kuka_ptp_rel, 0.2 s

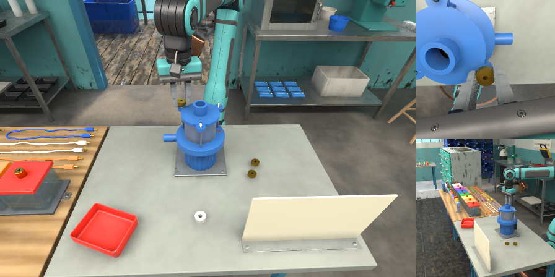R joints 20 -28 118 0 89 148, 356 -107 221, 0 0 -100, 21 -98 0, 25. Camera 927 -60 582, -75 4 -66, 4 100 2

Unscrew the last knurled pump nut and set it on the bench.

PTP_REL {A1 0.06, A2 -0.09, A3 0.02, A4 0.01, A5 -0.09, A6 -23.71}
GRIP(15.1)
